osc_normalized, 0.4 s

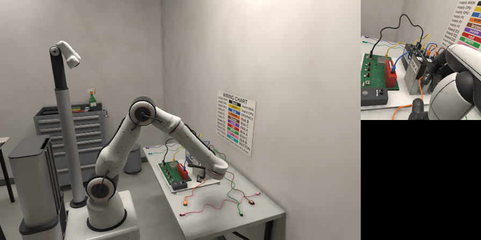R 567 123 157, -7 49 -87, 50 77 40, 19, tips 24 38 155, 24 95 157, 9 62 105, -14 57 94, -30 55 85. Base. Camera 81 -885 814, 33 90 -29, 94 -35 -1

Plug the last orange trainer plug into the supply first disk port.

[-0.081, -0.030, -0.119, -0.201, -0.124, 0.554, 0.73, 0.000, 0.000, 0.000, 0.000, 0.000, 0.000, 0.000, 0.000, 0.000, 0.000, 0.000, 0.000, 0.000, 0.000, 0.000, 0.000, 0.000, 0.000]
